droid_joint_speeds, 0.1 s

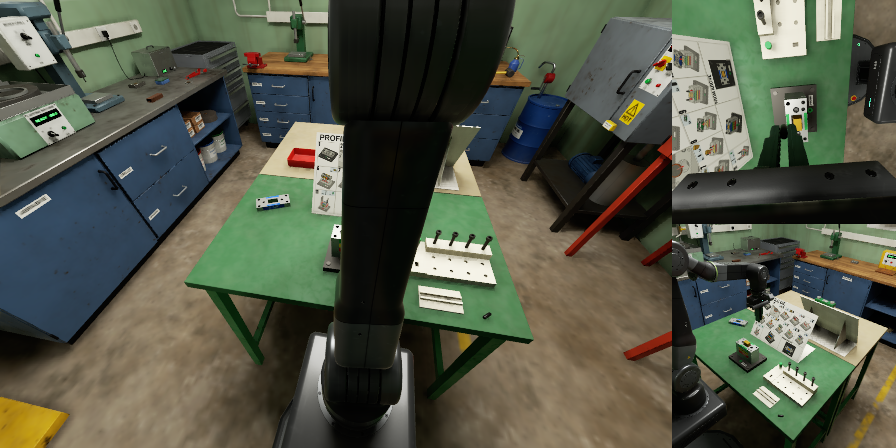R joints -8 15 86 0 79 98, 476 -10 1162, 1 0 -100, -100 0 -1, 9. Torso joints 493. Base. Camera -89 15 1538, 70 13 -70, 18 -98 0

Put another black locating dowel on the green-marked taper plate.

[-0.60, -0.09, 0.15, 0.00, -0.06, 0.60, 1.00, -0.001, 0.000, 0.000, 0.00]
